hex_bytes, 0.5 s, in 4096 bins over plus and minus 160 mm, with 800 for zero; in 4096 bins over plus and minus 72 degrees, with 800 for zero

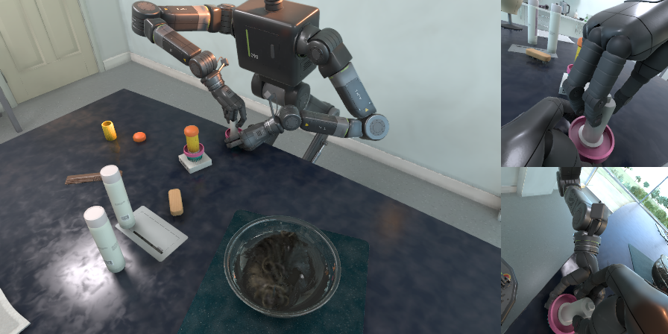R -55 673 1027, -1 100 0, 88 1 -48, 20, tips 15 29 124, 24 64 125, 7 65 125, -10 40 59, -21 40 54. L -54 745 1025, -62 61 49, 64 3 77, 50, tips 16 -12 124, 24 -79 125, 7 -76 125, -10 -43 56, -22 -42 51. Base. Camera 765, 0 65 76, 100 -1 0

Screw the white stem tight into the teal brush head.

8047FA810805810C1EF0980080080080080080080080080080180A7F37F98107D7803803801800800800A1E800800800800800800800800800800800800800800800800800800
